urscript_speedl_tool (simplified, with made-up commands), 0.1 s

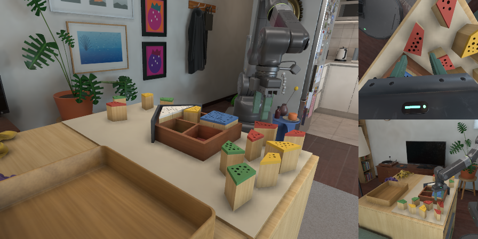R 271 226 696, -1 100 0, 11 0 -99, 52. Base. Camera 354, 1 35 94, 100 -2 0

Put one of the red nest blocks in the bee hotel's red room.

speedl(in_tool([0.205, 0.125, 0.007, 0.03, -0.02, 0.36]), a=5)
rq_move(135)
set_base([0.000, 0.000, 0.00])
